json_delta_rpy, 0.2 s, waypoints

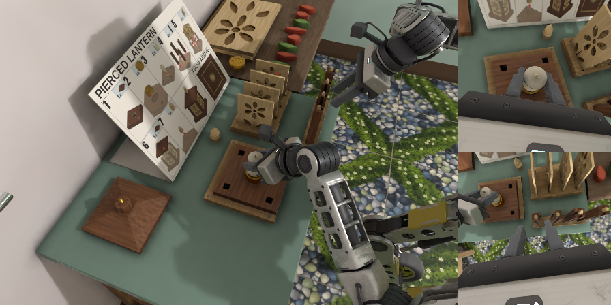R 402 -146 204, 53 3 -84, 5 -100 0, 36. L 549 7 90, 63 -32 -71, -45 -89 0, 36. Base. Camera 451 463 746, 20 -56 -80, -95 -31 -2

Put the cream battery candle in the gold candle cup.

{"right": {"position": {"x": -0.1, "y": 0.0, "z": -0.1}}, "left": {"position": {"x": 0.0, "y": 0.0, "z": -7.0}, "grip": 0.00}}
